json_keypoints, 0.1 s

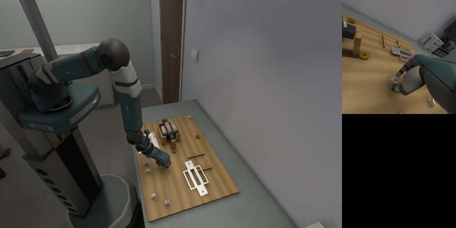R 519 23 43, 3 11 -99, 99 -15 1, 14, tips 15 27 124, 15 67 125, 7 44 74. Base. Camera 667 -475 773, -17 77 -61, 98 22 1
{"arm": {"points": [515.6, 9.2, 162.0, 502.0, 25.4, 42.6, 535.8, 20.4, 43.0], "thumb": [14.9, 26.5, 124.4], "index": [14.9, 67.4, 125.4], "middle": [6.6, 43.9, 74.3]}, "base": [0.0, 0.0, 0.000]}

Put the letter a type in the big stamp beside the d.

{"arm": {"points": [514.6, 39.0, 162.9, 501.5, 22.0, 43.6, 535.0, 28.3, 43.9], "thumb": [15.0, 26.6, 124.4], "index": [14.8, 67.5, 125.3], "middle": [6.5, 43.9, 73.6]}, "base": [-0.1, 0.0, 0.000]}
